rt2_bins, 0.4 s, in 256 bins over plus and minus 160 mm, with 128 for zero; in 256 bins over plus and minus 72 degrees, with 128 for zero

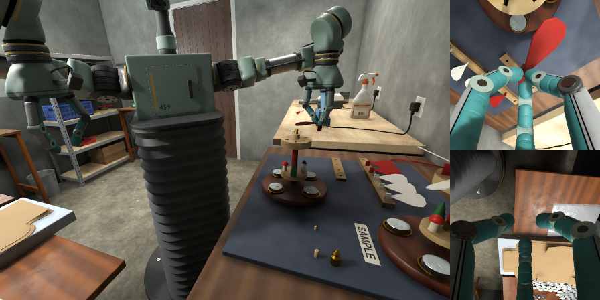R 350 -268 243, 0 0 -100, 41 -91 0, 31, tips 0 -23 146, 20 12 147, -20 12 146. L 360 383 211, -1 0 -100, -75 -66 1, 2, tips 0 8 146, 10 -5 147, -7 -4 146. Base. Camera 832 -74 352, -89 29 -35, 33 94 -6

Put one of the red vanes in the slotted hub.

0 128 128 128 128 128 128 200 128 128 128 128 128 128 128 128 128 129 71 140 127 127 68 255 128 128 128 128 128 128 127 128 129 128 128 128
